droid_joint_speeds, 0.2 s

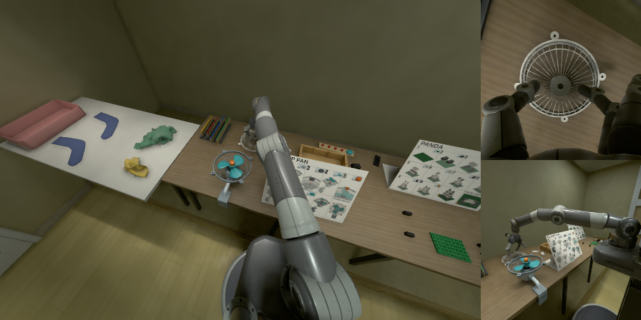R joints -33 77 -30 34 13 69 63, 826 344 82, 24 10 -97, 40 -92 1, 70, tips 0 -52 176, 30 124 157, 0 41 171, -30 125 156. Torso joints 809. Base. Camera 11 181 851, 58 20 -79, 32 -95 0

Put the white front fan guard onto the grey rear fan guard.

[0.01, 0.02, 0.01, 0.00, 0.01, -0.02, 0.00, 0.62, 0.000, 0.041, -0.050, 0.000, 0.000, 0.000, 0.000, -0.005, -0.007, 0.000, 0.000, 0.000, 0.000, 0.000, 0.000, 0.00]
